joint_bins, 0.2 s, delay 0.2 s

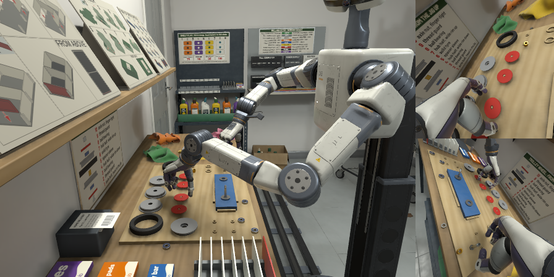R joints 54 76 -81 129 50 -42 28, 420 -237 77, -1 0 -100, 81 58 -1, 16, tips 17 25 106, 17 69 107, 7 43 74, -10 40 66, -21 39 59. L joints 44 16 -45 81 40 -67 0, 628 37 52, 0 1 -100, -77 64 1, 70, tips 15 -4 124, 24 -88 126, 6 -91 125, -10 -40 66, -22 -39 59. Torso joints 758. Base. Camera 550 966 522, -2 -96 -29, -100 3 -2

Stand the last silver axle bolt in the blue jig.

122 124 125 122 118 134 132 33 128 132 128 128 128 128 128 128 129 128 128 128 128 128 128 126 127 127 125 127 132 127 158 128 126 128 128 129 128 128 129 128 128 128 127 128 128 127 128 128 128 128
